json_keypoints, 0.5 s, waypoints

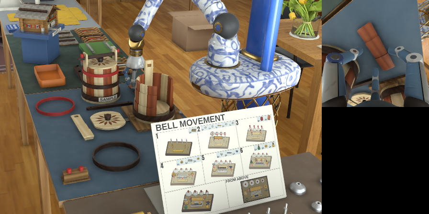R 360 -251 41, 1 -1 -100, -37 93 -1, 67, tips 0 -42 146, 36 21 146, -36 21 146. Base. Camera 1337 1449 899, -50 -75 -44, -84 53 4
{"arm": {"points": [359.3, -250.1, 161.3, 376.0, -291.6, 41.6, 344.0, -210.2, 40.9], "thumb": [0.0, -41.7, 146.5], "index": [36.3, 21.0, 146.5], "middle": [-35.9, 20.8, 146.4]}, "base": [0.0, 0.0, 0.000]}

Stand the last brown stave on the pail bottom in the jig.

{"arm": {"points": [358.3, -250.2, 135.6, 375.1, -291.8, 16.0, 343.0, -210.4, 15.2], "thumb": [0.0, -41.7, 146.4], "index": [36.1, 21.1, 146.4], "middle": [-36.2, 21.0, 146.2]}, "base": [0.6, -0.4, -0.001]}
